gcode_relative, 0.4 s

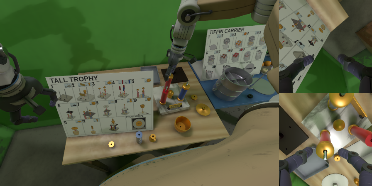R 413 -392 155, 1 1 -100, -50 87 1, 48, tips 0 -32 146, 0 32 146. L 395 139 270, 19 10 -98, -50 87 -1, 45, tips 0 31 146, 0 -30 146. Base. Camera 86 -37 623, 52 -28 -81, -48 -88 0

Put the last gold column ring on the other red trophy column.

T1 G91 G1 X-4.3 Y-34.3 Z15.3 A0.0 B0.0 C0.0 S48.4
T2 G91 G1 X0.0 Y0.0 Z0.0 A0.0 B0.0 C0.0 S45.3
